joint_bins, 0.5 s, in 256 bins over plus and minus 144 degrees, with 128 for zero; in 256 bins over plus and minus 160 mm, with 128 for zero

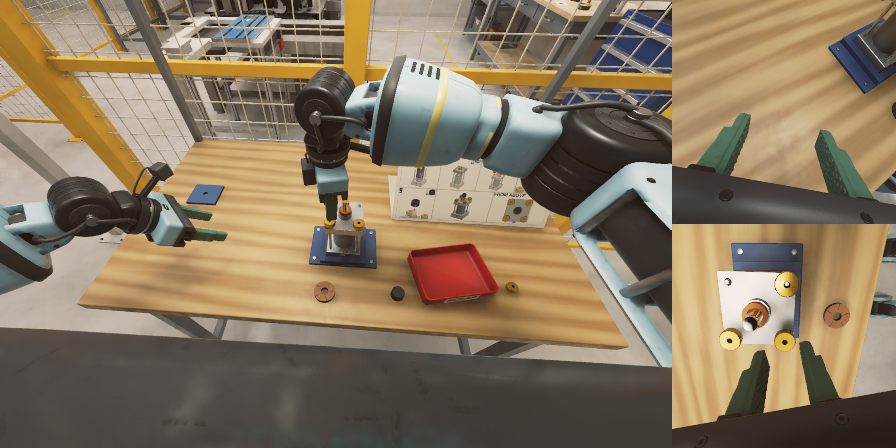R joints 107 6 -89 82 -89 91 154, 469 35 188, 0 0 -100, -98 -22 0, 31. L joints 53 75 -49 120 -102 47 -6, 455 294 125, 45 -46 -77, -71 -71 0, 64. Torso joints 483. Base. Camera 133 4 558, 62 3 -78, 6 -100 0

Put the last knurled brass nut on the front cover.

128 141 129 141 129 129 104 97 128 128 128 128 128 128 128 149 128 128 128 128
